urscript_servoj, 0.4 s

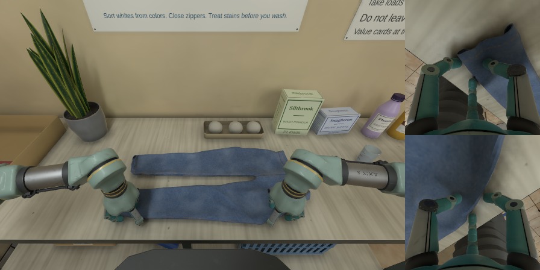R joints 72 54 -93 128 -140 100 31, 369 -237 876, 1 0 -100, -97 -23 -1, 47, tips 0 -31 146, 28 15 147, -28 16 147. L joints 68 52 -87 128 -143 104 35, 369 226 876, 0 0 -100, 99 -14 0, 46, tips 0 31 146, 27 -16 146, -27 -16 147. Torso joints 408. Base. Head 0 42. Camera 108 0 1450, 74 0 -67, 0 -100 0
servoj([1.2597, 0.9414, -1.6246, 2.2307, -2.4507, 1.7382, 0.5495]) # right
rq_move(171) # right
set_thumb([0.000, -0.031, 0.146]) # right
set_index([0.028, 0.015, 0.147]) # right
set_middle([-0.028, 0.016, 0.147]) # right
servoj([1.1830, 0.9136, -1.5253, 2.2293, -2.4984, 1.8217, 0.6123]) # left
rq_move(172) # left
set_thumb([0.000, 0.031, 0.146]) # left
set_index([0.027, -0.016, 0.146]) # left
set_middle([-0.027, -0.016, 0.147]) # left
set_torso([0.408])
set_base([0.000, 0.000, 0.0000])
set_head([0.0009, 0.7317])

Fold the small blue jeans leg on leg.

servoj([1.2605, 0.9338, -1.6237, 2.2154, -2.4398, 1.7382, 0.5409]) # right
rq_move(190) # right
set_thumb([0.000, -0.027, 0.146]) # right
set_index([0.023, 0.013, 0.147]) # right
set_middle([-0.023, 0.013, 0.147]) # right
servoj([1.1823, 0.9082, -1.5267, 2.2131, -2.4919, 1.8192, 0.6031]) # left
rq_move(189) # left
set_thumb([0.000, 0.027, 0.146]) # left
set_index([0.023, -0.014, 0.147]) # left
set_middle([-0.022, -0.012, 0.147]) # left
